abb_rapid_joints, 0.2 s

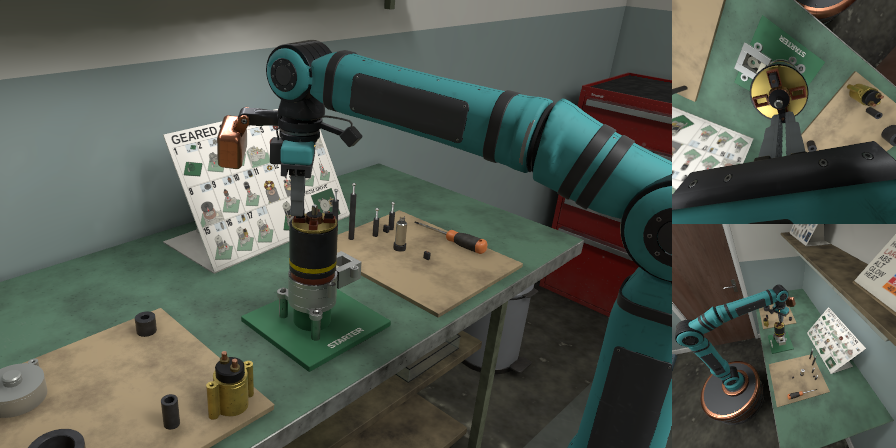R joints -3 -6 91 1 94 -32, 595 28 238, 1 2 -100, -57 82 1, 7. Base. Camera 8 739 654, 52 -73 -44, -80 -59 4
MoveAbsJ [-2.6,-5.7,91.2,0.9,93.5,-32.1], vmax, fine, tool0;
g_MoveTo 6.8;
Set_base [0.0,0.0,0.0];

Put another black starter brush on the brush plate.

MoveAbsJ [-2.9,-5.5,91.6,0.3,93.7,-32.0], vmax, fine, tool0;
g_MoveTo 0.0;
Set_base [0.0,-0.2,0.0];
